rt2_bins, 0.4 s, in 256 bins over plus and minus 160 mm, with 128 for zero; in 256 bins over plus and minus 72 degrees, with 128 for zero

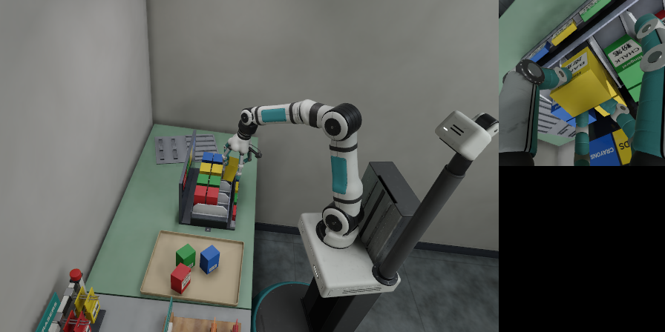R 398 -405 203, 19 -4 -98, 96 -20 20, 46, tips 0 -32 146, 89 -29 145, 18 25 146, -17 24 146, -90 -29 145. Base. Camera 654 774 1228, -21 -73 -65, -98 16 13

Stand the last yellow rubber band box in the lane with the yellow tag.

0 135 126 101 128 128 128 204 128 126 129 135 126 125 128 129 128 127 130 129 122 126 124 128 128 128
